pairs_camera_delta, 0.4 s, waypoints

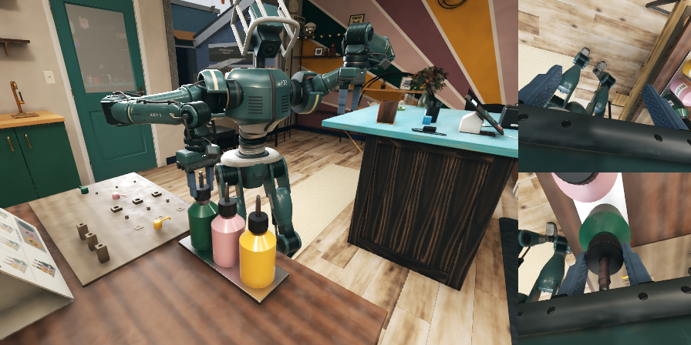R -161 47 710, -1 92 39, -67 28 -69, 45. L 287 -207 809, -1 92 38, -61 30 -74, 110. Base. Camera 1307, 2 -92 -38

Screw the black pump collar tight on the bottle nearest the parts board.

R: rotation rx=-0.5 ry=+43.9 rz=+18.4 grip=-5 | L: position x=+0 y=+0 z=+0 | base forward=+0 left=+0 turn_left=+0.0
